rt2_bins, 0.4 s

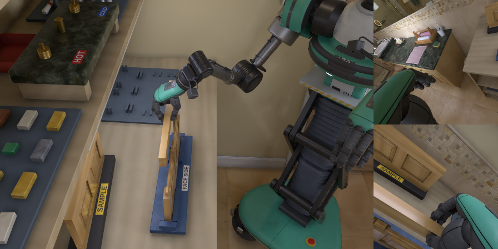R 545 -337 1084, 0 -1 -100, 66 -75 0, 14, tips 15 30 124, 24 59 126, 6 59 125, -10 43 56, -22 42 51. L 481 183 1291, 0 0 -100, -100 0 0, 96, tips 15 12 123, 21 -106 124, 4 -106 125, -13 -107 122, -28 -104 102. Base. Camera 1088 294 1836, -51 -51 -69, -70 71 0

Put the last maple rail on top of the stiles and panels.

0 157 174 120 128 128 128 255 128 128 128 128 128 128 128 128 128 128 128 128 128 128 128 128 128 128 128 128 128 0 128 128 128 128 128 128 128 128 128 128 128 128 128 128 128 128 128 128
